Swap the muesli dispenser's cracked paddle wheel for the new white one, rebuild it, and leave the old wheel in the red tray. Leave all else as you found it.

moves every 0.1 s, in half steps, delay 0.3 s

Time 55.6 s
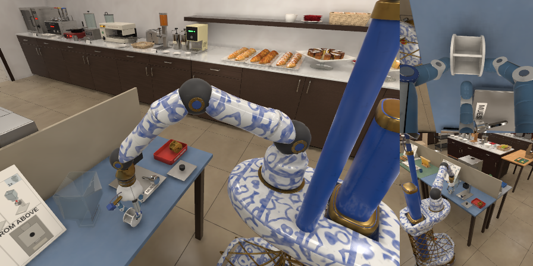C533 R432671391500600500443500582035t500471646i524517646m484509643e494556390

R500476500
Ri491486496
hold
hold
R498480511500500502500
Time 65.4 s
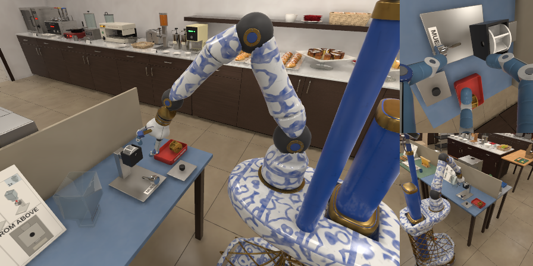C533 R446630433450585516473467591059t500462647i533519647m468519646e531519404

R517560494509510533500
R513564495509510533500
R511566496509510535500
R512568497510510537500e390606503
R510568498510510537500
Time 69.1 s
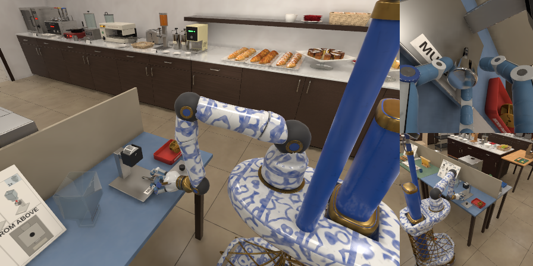C533 R444676435419533548530453583041t500471647i523513647m474516647e488575412

Rt500502499i498499499m502498499
Rt500508497i491495495m510493496
Rt500511496i487492493m514491494
Rt500512496i485491492m516490493
Rt500514495i482490491m518489492
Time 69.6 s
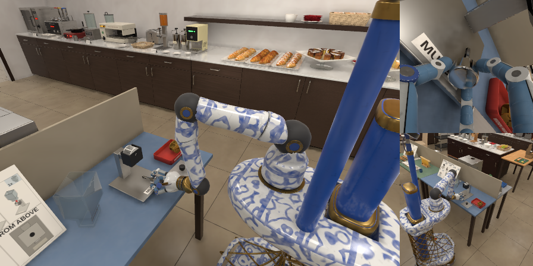C533 R444676435419533548530453583037t500471646i520511647m476515647e487575412

Rt500515494i481490490m518489491
R500498500
R505482497
R512460491498500502500t500514495
R524444479496504511500
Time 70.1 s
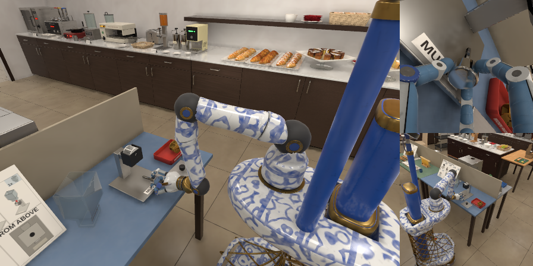C533 R444676435419533548530453583035t500472646i519511646m477514646e487575412

R536434468492506518500t500515494i481489489m520488490
R533426464487506523500t500518493i478488488m522487489e511462483
R523420466485508526500t500520492i476486486m525485487e514460487
R501420477487508525500t500521491i475486485m526485486
R480426494489506525500
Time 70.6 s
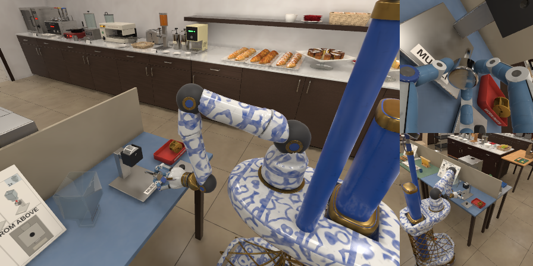C533 R452661429417527549538463585035t500472646i519511646m477514646e490565410

R475440499490506521500
R482460500495504513500
R490478500497502507500
hold
hold
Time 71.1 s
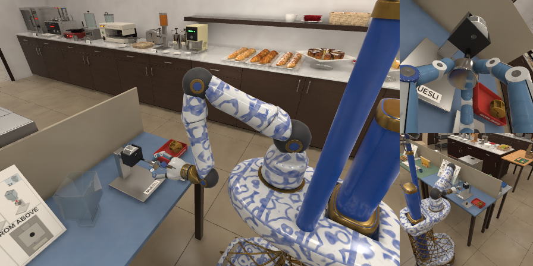C533 R449643426416517551548480585034t500473646i518511646m477514646e495554410

hold
hold
R499498504501494504500
R497496507501488506500
R495496507501488506500
R495498507501490506500
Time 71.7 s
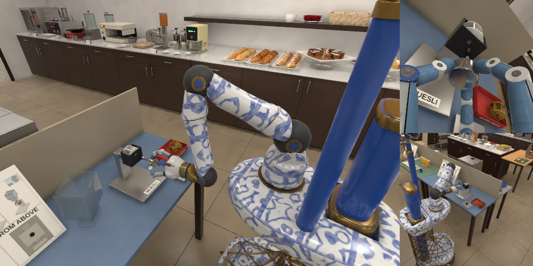C533 R448642426415515550547481586034t500473646i518511646m477514646e496554411

R490498508
R482498512
R480500512
R484500510
R491498506t500515494i482490491m519488491
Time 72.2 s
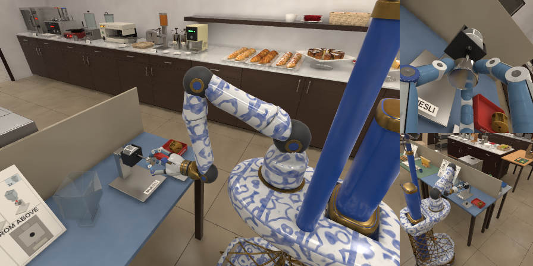C533 R445642428411511544542482589034t500473646i518511646m477514646e495554413

Rt500514494i483491491m518489491
R500500500
hold
hold
hold
R485500507
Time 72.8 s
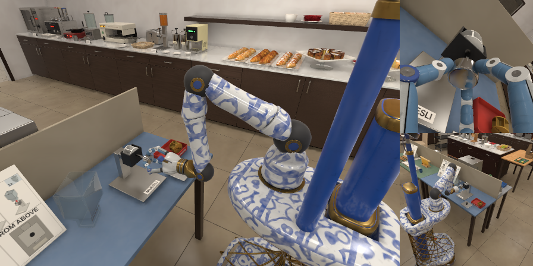C533 R443642430411511544542482589035t500472646i519511646m477514646e496554414

R471500516
R467500519
R469500519
R474500514
R480500510
R489500506
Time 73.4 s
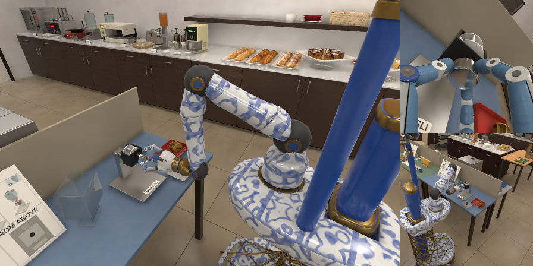C533 R436641434411511544542482589035t500472646i519511646m477514646e496554415

Rm518488491
Rt500517494i480489490m521487490
Rt500519492i477488487m523485487
Rt500515494i482490491m519488491
Rt500505499i494497498m507496498
Rt500499500i501500500m499500500
Rt500499500i501501500m499501500
Rt500498500i501501500m498501500
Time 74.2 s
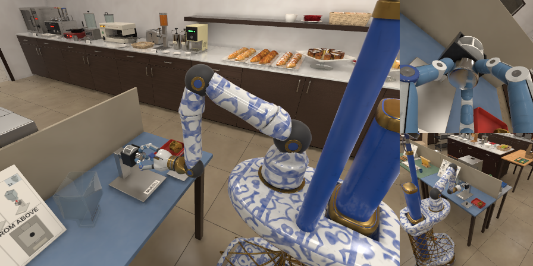C533 R434641435411511544542482589035t500472646i519511646m477514646e496554416

Rt500498500i501501500m498501500
Rt500494500i506504500m495502500
Ri510506500
Rt500497500i508505500
Rm498500500
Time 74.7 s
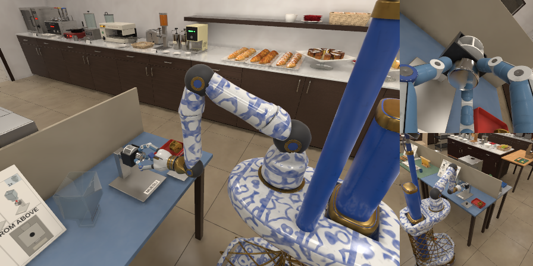C533 R433642435411512544542482589042t500469646i522512646m474516646e496554416

R503498497t500501500i501501500
R520496490
R534490478
R526464468495496497500
R506438462490492492500
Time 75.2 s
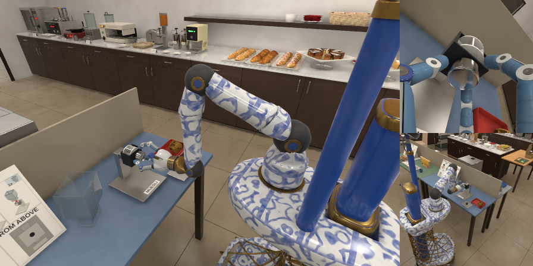C533 R434641434411512544542482589054t500465646i530518646m470517646e496554415

R486418462487490488500
R472410465485488487500
R466408466485486487500
R464406467485486487500
R464404467485488487500
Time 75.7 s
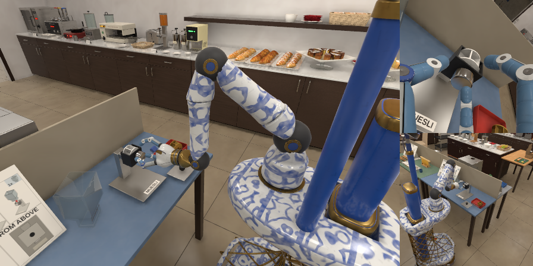C533 R436627425410521537535486593053t500465646i530518646m470517646e512532411

R464408467485488487500
R459414462481486486500
R458426458478486482500
R460454455477486478500
R461484451476488474500
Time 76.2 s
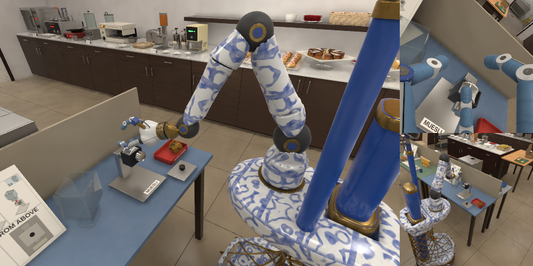C533 R426601415409536522522497597053t500465646i530518646m470517646e536516405

R463516453476490474500
R467536452474492473500
R468550458476496472500
R469560460478498472500
R470570465482500471500
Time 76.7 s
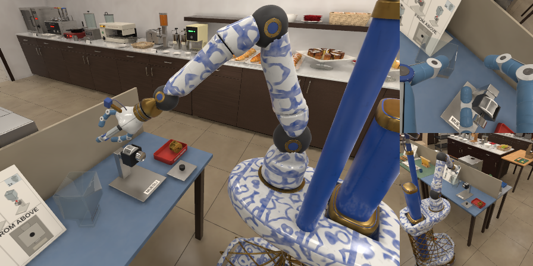C533 R416596402418557502513515598053t500465646i530518646m470517646e534517402

R471578471483504469500e430546468
R473578477487508468500e429554466
R473574487491512467500
R472560494495514468500
R471546498500514469500
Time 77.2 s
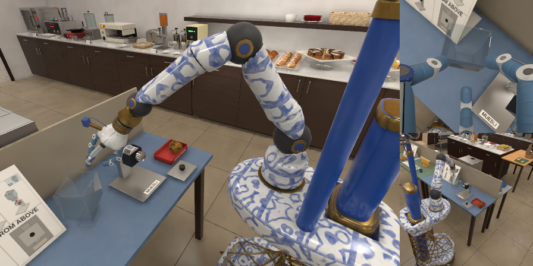C533 R408616391438578490521529594053t500465646i530518646m470517646e515528392

R472528504504514471500
R475514505506514472500
R479506507506510478500
R487504505505506485500
hold
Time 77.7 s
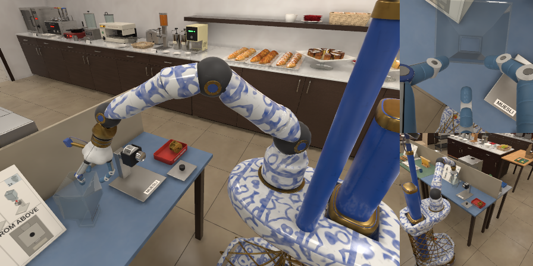C533 R401629391463593495540521589053t500465646i530518646m470517646e499547383

R498500502
hold
R500498500500502500500
hold
hold
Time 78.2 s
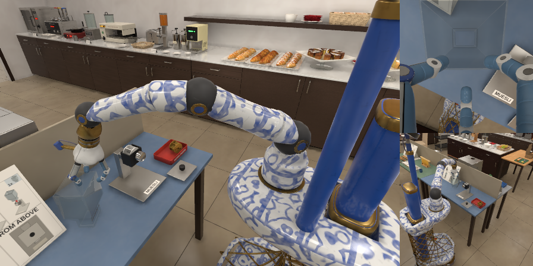C533 R399630392472596499546514588053t500465646i530518646m470517646e496553383

R500514500t500502500i498499500m502499500
R500530498500498500500t500504500i496497500m504498500
R499538496
R499538496t500504500i496498500m504498500
R500534498t500504500i496498500m504498500
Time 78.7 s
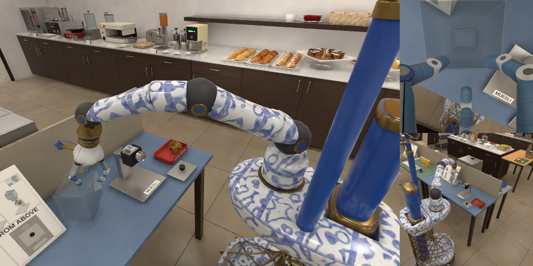C533 R399632392472596500546514588051t500467646i529517646m471517646e495555383

R500528498t500504500i496498500m504498500
R500518500t500504500i496498500m504498500
Rt500504500i496498500m504498500
Rt500504500i496498500m504498500
Rt500504500i496498500m504498500
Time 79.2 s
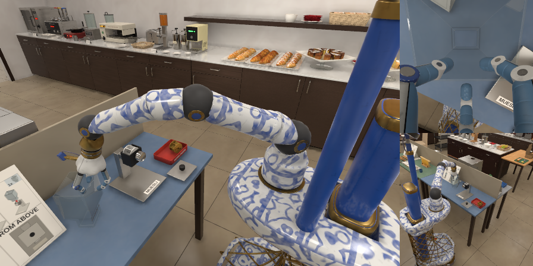C533 R399641391473596499546514588038t500473646i523514646m477514646e493558383

Rt500504500i496497500m504498500
Rt500504500i496497500m504498500
Rt500504500i496497500m504497500
Rt500504500i496498500m504497500
Rt500504500i496498500m504497500
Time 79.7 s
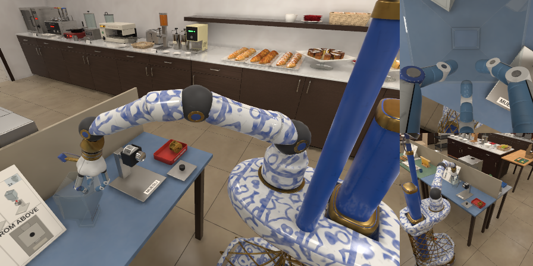C533 R399642391472596499546514588025t500479646i518510647m482511646e493558383

Rt500504500i496498500m504498500
Rt500504500i495498500m504498500
Rt500504500i495497500m504498500
Rt500504500i495497500m504497500
Rt500504501i495497500m501500500
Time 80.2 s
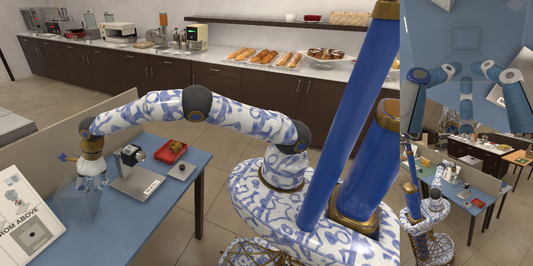C533 R399642391472596499546514588012t500486646i512507647m488507647e493558383

Rt500505500i494497499
Rt500506500m500500499
Rt500505498i494497497m506496497
R500498500t500512493i485491489m517490490
R500492500t500518487i476486480m525485482
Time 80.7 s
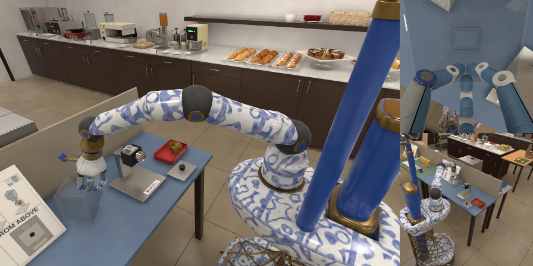C533 R399642391472596499546514588004t500491647i507504648m489507647e493558383

R500482500t500520486i474485478m527484479
R500472500t500519487
R500470500m526485480
R500480500
hold
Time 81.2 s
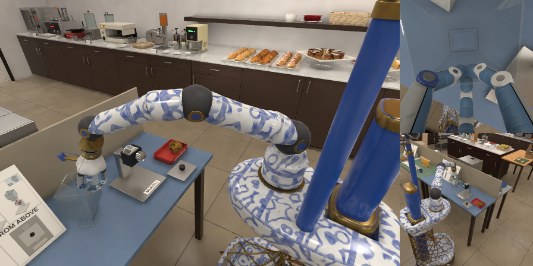C533 R399639391473596499546514588000t500493646i505502646m491505646e494557383

hold
hold
R508476509498504502500
R514454517498508502500t500518488
R520432524500512502500
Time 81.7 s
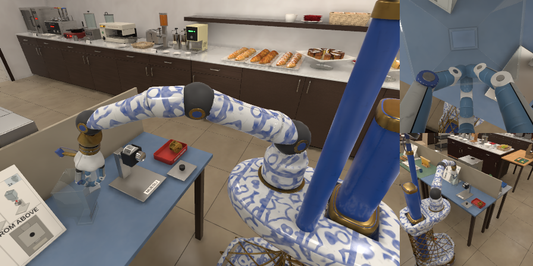C533 R399636391473596499546514588000t500493646i505502646m491505646e494557383

R523420530500514500500
R525412531498516500500
R526408533498518500500
R526408533498518500500
R526408535498518500500i474486478
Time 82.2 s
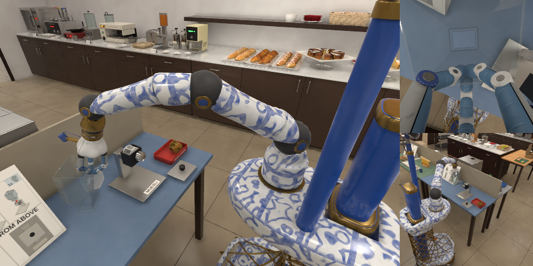C533 R403621397472596501554515583000t500493646i505502646m491505646e501545384

R526408535498518500500
R526408537500518500500
R531412540500518500500
R537420547498520500500
R545436560498522500500
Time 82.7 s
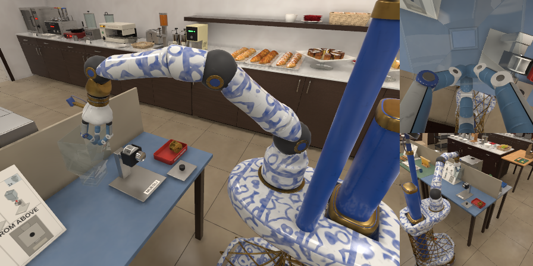C533 R411596406472596504567517572000t500493646i505502646m491505646e508535388

R551454569498522500500
R557482574498522500500
R559506575500520500500t500518489
R557520574500518500500
R549526565500516500500
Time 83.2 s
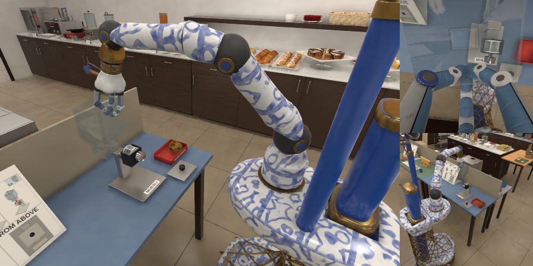C533 R423579422472596508580518557000t500493646i505502646m491505646e518527392

R531532540
R514534517500504500500
R505520503i474486479
hold
hold
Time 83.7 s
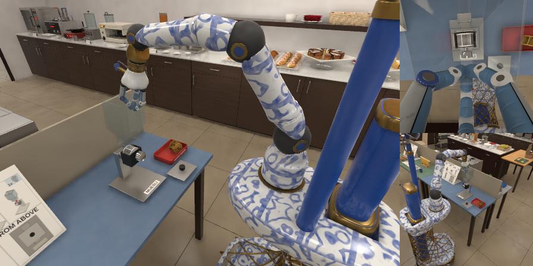C533 R434587438474596511587519546000t500493646i505502646m491505646e523523395

hold
R500502498500498500500
R499504496498498500500
R500506498
R500506500
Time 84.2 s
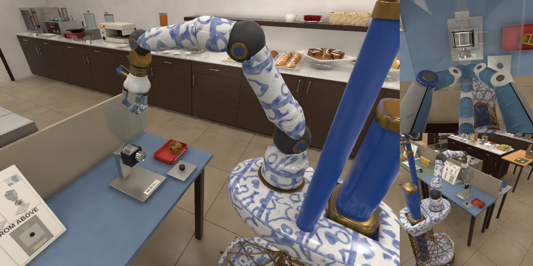C533 R435589438474596510587519546000t500493646i505502646m491505646e523523395

R500508500
R502510500i474486478
R500510498
R499506496
R499506496502500500500m525484481
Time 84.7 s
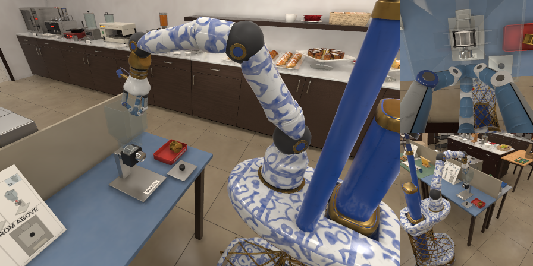C533 R434591438474596509587519546000t500493646i505502646m491505646e522523395

R497506495
R494504493504500499500
R494504489505500497500m525485481
R496506489507500496500
R496506491508500498500
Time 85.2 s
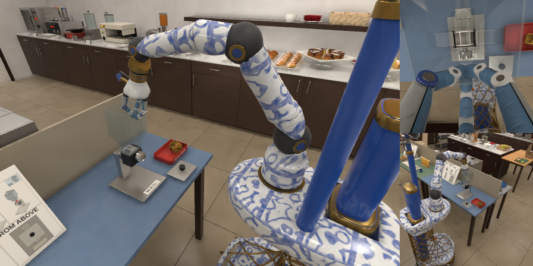C533 R434594437475596510587518546000t500493646i505502646m491505646e521524394

R497502495506500499500
R500500500502500500500i474485478
hold
R500500500
R500502500500500500500t500513492i479489484m519488487
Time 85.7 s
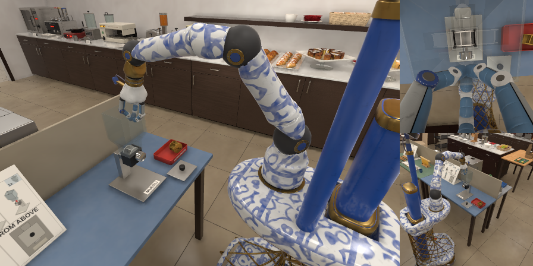C533 R433595435478596516587513547000t500493646i505502646m491505646e520525391

Rt500505498i492496496m507496497
R498500500t500499500i501500500m499500500
Rt500499500i501501500m499501500
R500500500t500499499i501501499m499501499
R500498500t500498499i501501499m498501499
R500492502t500495500i506504500m495502500
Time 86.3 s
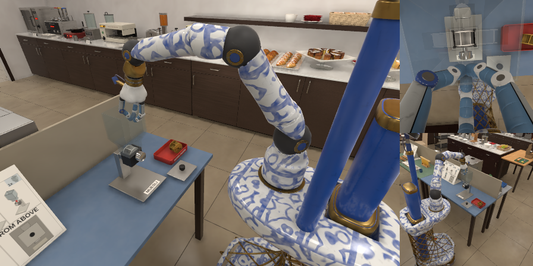C533 R432595435478596515587513547003t500491647i507502647m490506647e520525392

R500472502t500489500i512509499m490506500
R500452500500498500500t500485501i519513500m487508501
R502448500500492500500t500487500i513509500
R500456500498488502500i506504501m495503500
R500476500498492502500t500497500
